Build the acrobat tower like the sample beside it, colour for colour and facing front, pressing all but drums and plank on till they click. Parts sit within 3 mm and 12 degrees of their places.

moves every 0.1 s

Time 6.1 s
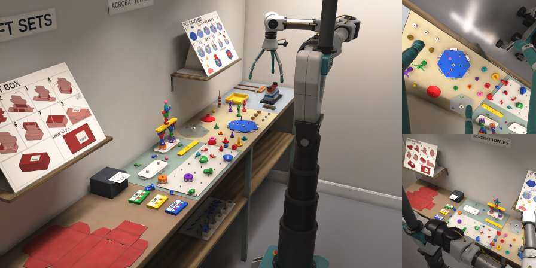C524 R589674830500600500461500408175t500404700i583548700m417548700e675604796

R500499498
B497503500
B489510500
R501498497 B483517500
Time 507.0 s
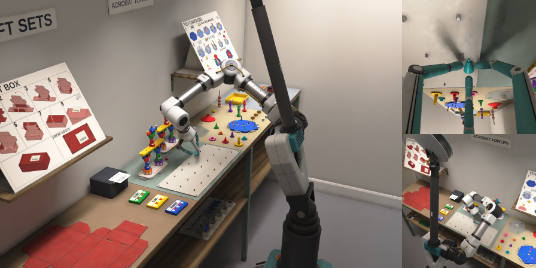C524 R494746751525582551442470576025t500481699i517510699m484509699e536650769

R503506503
hold
Rt500502500i498499500m502499500
Rt500504500i496498500m504498500
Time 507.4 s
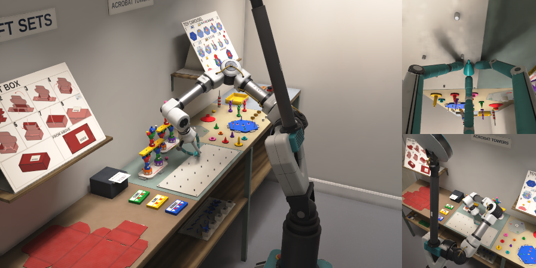C524 R495748752526582552443470576023t500482699i516510699m484509699e536651770

Rt500504500i496498500m504498500
Rt500504500i496498500m504498500
Rt500499500i500499500m504498500
Rt500501500i497498499m503498499
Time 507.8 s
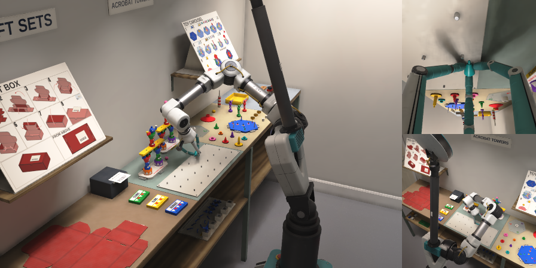C524 R495748752526582552442470576016t500486699i513508700m488507700e536651770

Rt500506498i492495497m508495497
Rt500507498i491495497
hold
R501499499
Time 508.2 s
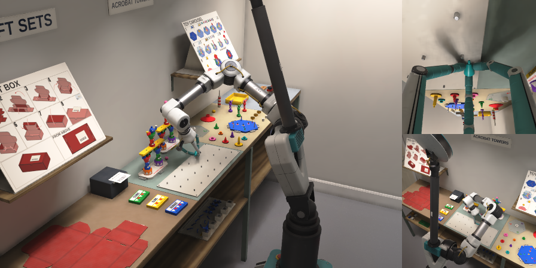C524 R495748752526582552442470576014t500487699i512508699m488506699e536651770

Rm508496497
hold
Rt500505499i494496498m506497498
hold
hold
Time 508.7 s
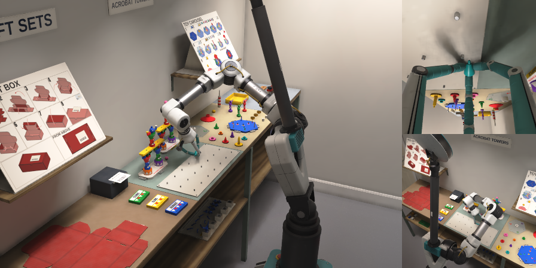C524 R495748752526582552442470576015t500487699i512508699m488507699e536651770

R500495499
R500491499
R501485499498500502500
R502482499496501505500t500504499i495496498m505497498e514491509
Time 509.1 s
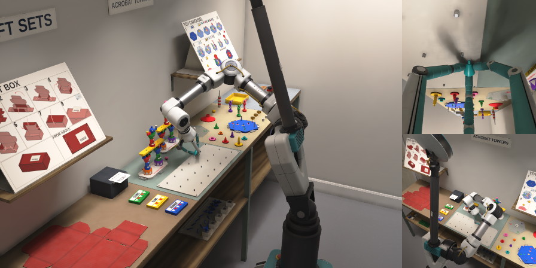C524 R495746752525582551443470576015t500487699i513508699m489507699e537650770

R502481500493503509500e524488518
R503482501490504513500
R503484502487505516500
R504487503484506518500
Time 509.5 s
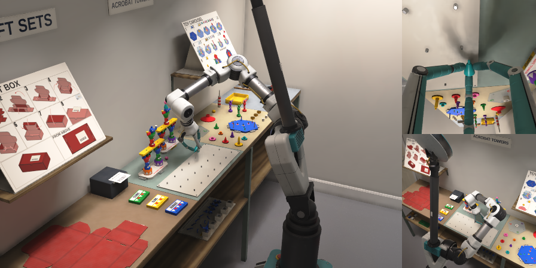C524 R495742752517589543448471581015t500486699i513507699m489506699e546646777

R504490503483507518500
R504492503482507519500
R504493502482508518500
R504494502481508518500
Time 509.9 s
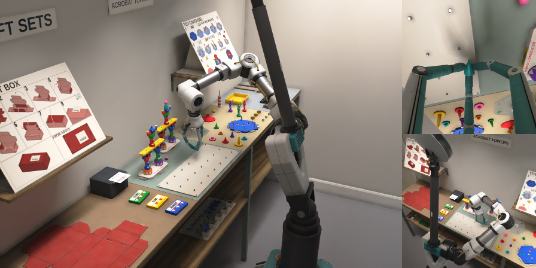C524 R495740752501597525460477589015t500486699i513507699m489506699e560648790

R504495502481508517500
R504497503480508517500e555527537
R504498503480508517500
R504499503479508517500
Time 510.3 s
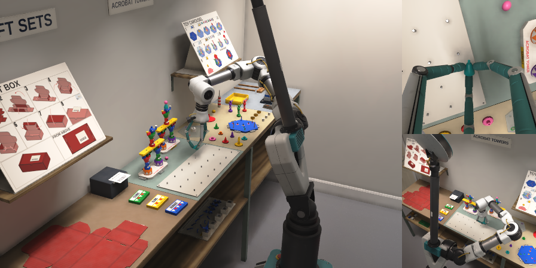C524 R495739752485599506471490595015t500486699i513507699m489506699e577655801

R504499502479507516500
R504501502479507516500
R504502503479507515500
R504504503479507515500
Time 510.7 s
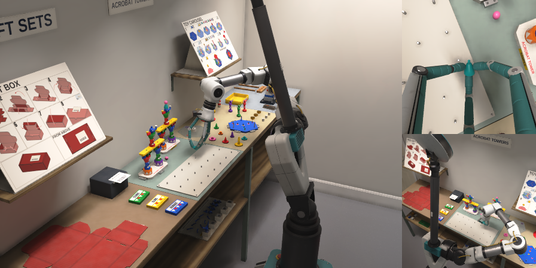C524 R495739752468594486478507597015t500486699i513507699m489506699e593667809

R504506502479507514500
R503509502480506512500
R502513501484505510500
R502515501488503507500
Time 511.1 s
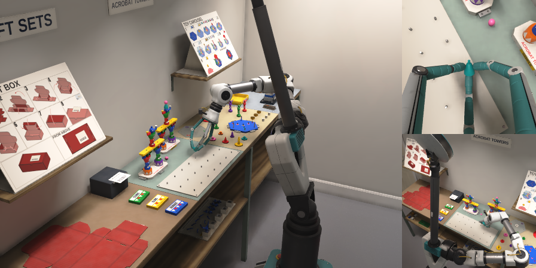C524 R495741752455584470483525595015t500486699i513507699m489506699e608680812

R502517500492502505500
R501517499t500503499i496497499m503498499
R501513499t500501500i499499500m501499500
R500508499500500500500t500499500i501500500m499500500
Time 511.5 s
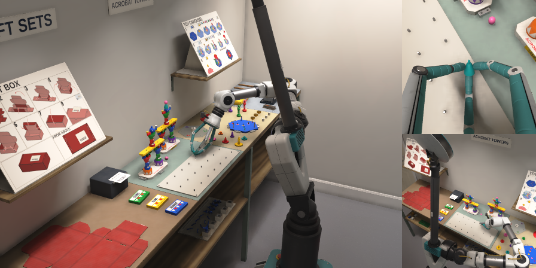C524 R495746752451580465483531594016t500486700i513508700m488507700e612685813

Rt500499500i501501500m499501500
R501500498t500498500i502501500m498501500
Rt500498500m498501500
Rt500498500m497502500
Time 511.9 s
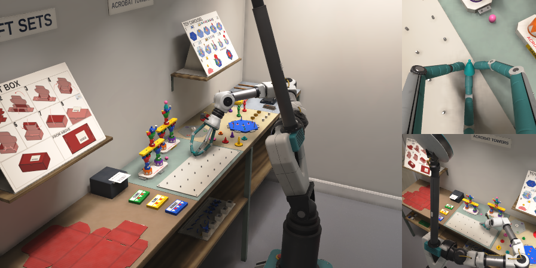C524 R495747752451580465483530594019t500484700i515509700m488507699e612685813

hold
R501499499
R503499501m496502501
R505498503
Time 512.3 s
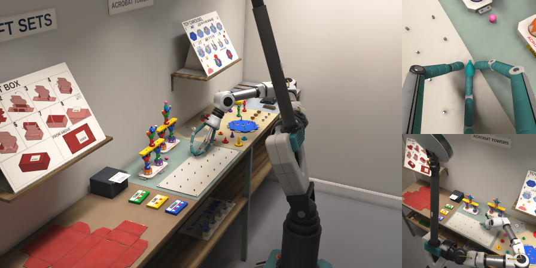C524 R495747752451580465483530594021t500482700i515509700m487507699e612685813

R507498504
R509498505m496502501
R509498505m496502501
R509498505
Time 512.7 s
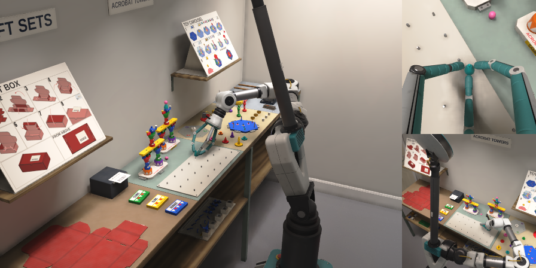C524 R497747754451580465483530594022t500482700i515509700m485508699e615687813

R507498503m497502501
hold
hold
hold
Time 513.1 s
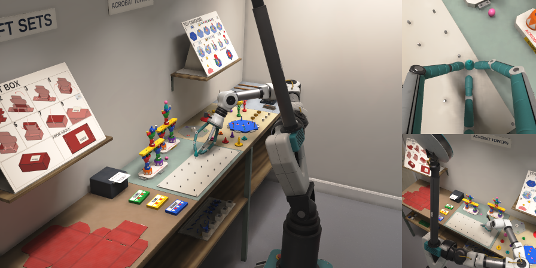C524 R499747755451580465483530594022t500482700i515509700m485509699e617688812

hold
R501494499
R502489500m498501501
R502484500m499501501e505496500
R503480501t500498500i501501500m500500499
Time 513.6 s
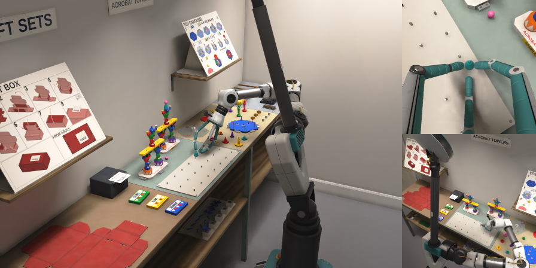C524 R499744755451580465483530594024t500482700i516509700m483510700e618687812

R502478500501500499500
R502477499503500496500
R499478498506500493500
R497481496509499489500
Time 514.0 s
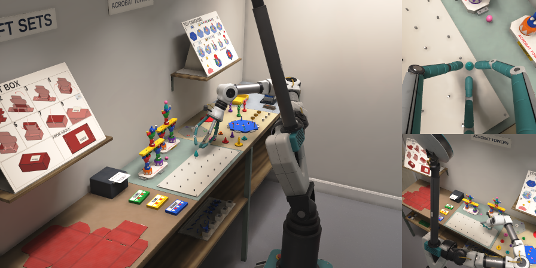C524 R500738755454583468484528595026t500481700i516510700m483510699e616684812

R494485495512499486500
R492488493513499483500
R490491492514499481500e440457489
R489494491515499480500e437457485
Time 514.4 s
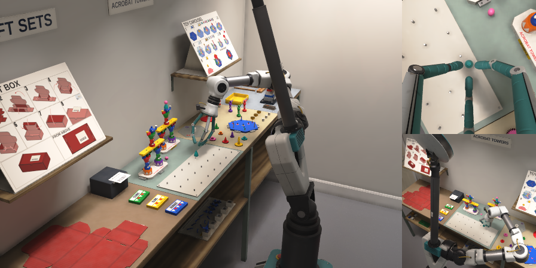C524 R498736755470593479487518597026t500481700i516510700m483510699e601673811

R489498491515499480500e436459480
R489501491515498481500e437463476
R491505491514498482500
R492509492512498484500
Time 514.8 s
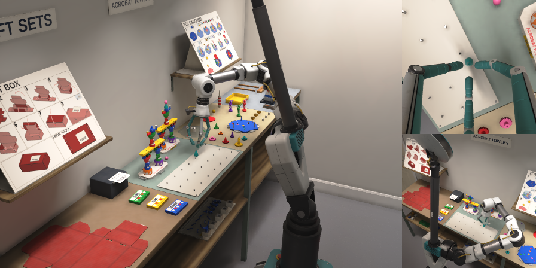C524 R496737753490599493487506599026t500481700i516510700m483510699e582660804

R494513494509499488500
R496516496506500492500
R498512498504500496500
R500507499
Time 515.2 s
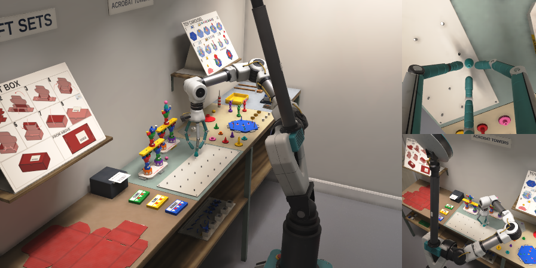C524 R495741753499600500487500599026t500481700i516510700m483510699e571657800

hold
hold
hold
R500507498500500499500
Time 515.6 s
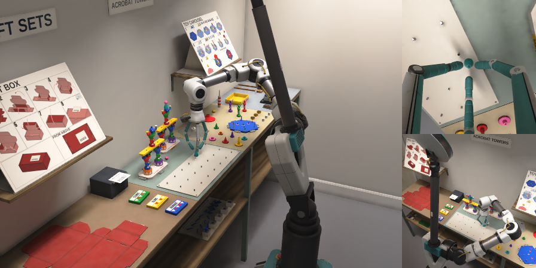C524 R495742753499600500487500599026t500481700i516510700m483510699e571657800

R499515497
R499521497
R499521498
R500515498
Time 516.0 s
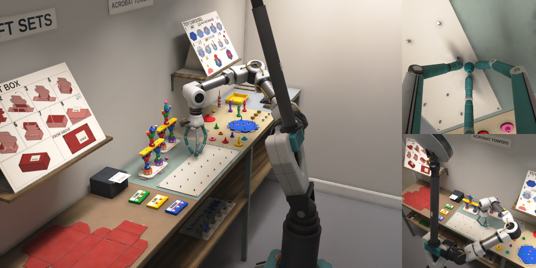C524 R495748752501600500487500599026t500481700i516510700m483510699e569659800

hold
hold
Rt500503500i497498500m501499501
Rt500506500i495497500m503498501
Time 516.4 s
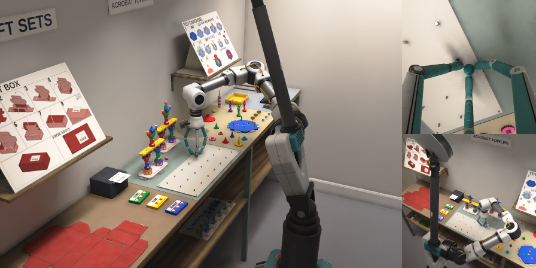C524 R495749752500600500487500599023t500483700i515509700m484509700e568660800

Rm504498500
Rt500506500i496497500m505497500
Rt500502499i498499499m502499499
Rt500505498i493495497m507496497
Rt500507497i490494496m509495496
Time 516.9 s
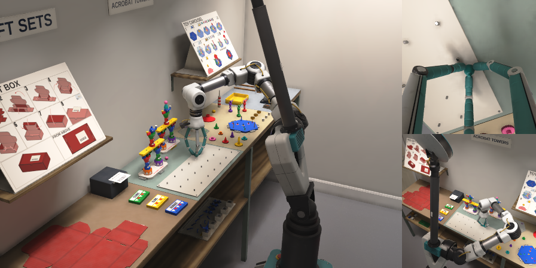C524 R495749752500600500487500599017t500486699i512507699m486508699e568660800

hold
R501500499i491495497
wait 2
R501496499
R501491499
R500483498e503494499
